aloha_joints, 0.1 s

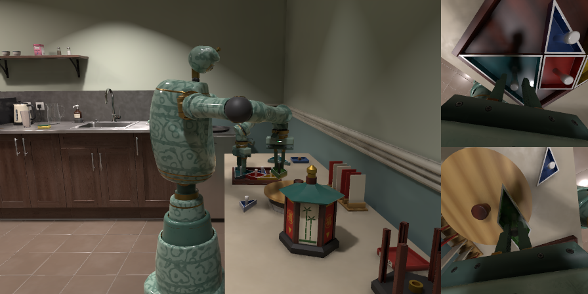R joints 100 57 -102 114 -122 98 -53, 432 -269 159, 0 -1 -100, -98 18 0, 15. L joints 76 26 -103 126 -148 101 -76, 288 67 50, 0 -1 -100, 52 -86 0, 32. Torso joints 347. Base. Camera 218 -1579 509, -2 98 -20, 100 2 -1
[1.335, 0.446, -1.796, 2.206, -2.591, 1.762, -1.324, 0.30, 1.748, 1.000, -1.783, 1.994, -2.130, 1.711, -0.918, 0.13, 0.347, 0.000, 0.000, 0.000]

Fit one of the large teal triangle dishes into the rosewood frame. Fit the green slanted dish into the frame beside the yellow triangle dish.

[1.338, 0.446, -1.793, 2.208, -2.588, 1.764, -1.324, 0.36, 1.750, 1.001, -1.782, 1.996, -2.130, 1.712, -0.919, 0.00, 0.347, 0.000, 0.000, 0.000]
